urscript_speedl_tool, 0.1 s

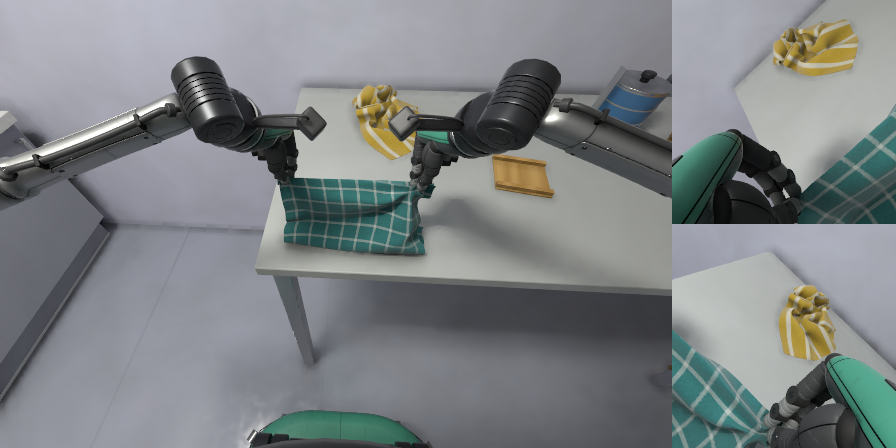R 141 349 365, -2 100 0, -10 0 99, 0, tips 15 40 125, 25 50 126, 5 50 126, -10 43 56, -22 42 51. L -92 353 382, 1 100 0, -20 1 -98, 0, tips 17 -43 123, 24 -56 125, 6 -52 124, -10 -43 56, -22 -42 51. Base. Head 3 46. Camera 490, 0 79 62, 100 1 0

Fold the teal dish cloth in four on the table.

speedl(in_tool([0.004, 0.039, -0.138, -0.10, -0.01, -0.03]), a=5) # right
rq_move(255) # right
set_thumb([0.000, 0.000, 0.000]) # right
set_index([0.000, 0.000, 0.000]) # right
set_middle([0.000, 0.000, 0.000]) # right
set_ring([0.000, 0.000, 0.000]) # right
set_little([0.000, 0.000, 0.000]) # right
speedl(in_tool([-0.005, -0.026, -0.133, 0.11, -0.01, -0.02]), a=5) # left
rq_move(255) # left
set_thumb([0.000, 0.000, 0.000]) # left
set_index([0.000, 0.000, 0.000]) # left
set_middle([0.000, 0.000, 0.000]) # left
set_ring([0.000, 0.000, 0.000]) # left
set_little([0.000, 0.000, 0.000]) # left
set_base([0.000, 0.000, 0.00])
set_head([0.00, 0.00])
